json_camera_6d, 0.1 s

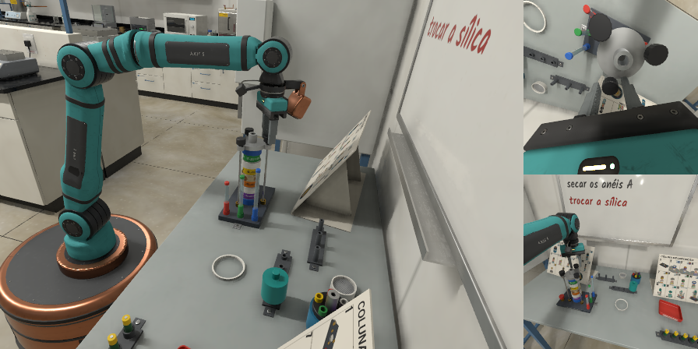R 20 -109 894, -6 87 48, -35 -47 81, 37. Camera 588, 7 -87 -49
{"arm": {"position": [0.020, -0.109, 0.894], "rotation": [-0.934, 0.121, -0.336, -0.351, -0.474, 0.808], "gripper": 0.037}}

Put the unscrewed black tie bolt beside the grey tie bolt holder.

{"arm": {"position": [0.020, -0.109, 0.895], "rotation": [-0.964, 0.118, -0.237, -0.265, -0.477, 0.838], "gripper": 0.037}}
